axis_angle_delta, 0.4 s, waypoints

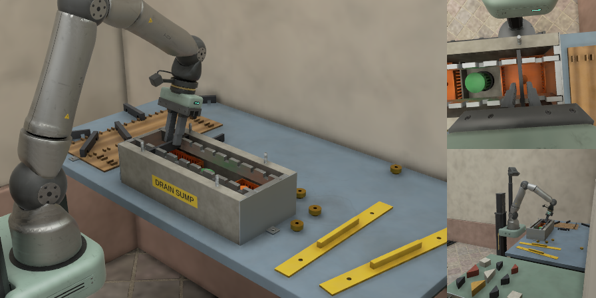R 434 33 108, -31 0 -95, -1 100 0, 22. Base. Camera -529 -1147 777, 63 65 -42, 71 -70 -2

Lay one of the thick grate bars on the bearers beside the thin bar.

position: -0.4 2.7 2.2; rotation: 0.04 -0.38 0.93 3.4; gripper: 2.8
